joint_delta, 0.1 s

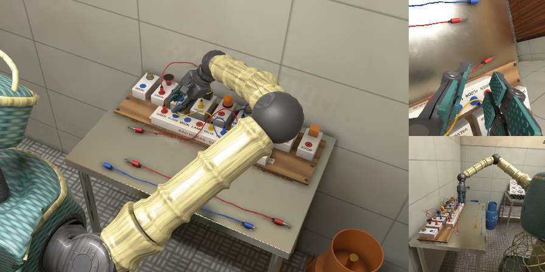R joints 127 31 45 98 -24 -51 56, 742 -40 1067, -14 52 -84, 50 77 40, 30. Torso joints 650. Base. Camera -319 -665 2198, 62 30 -72, 47 -88 4

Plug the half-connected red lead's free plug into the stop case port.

R450501534494598541574500 T499 B500500500
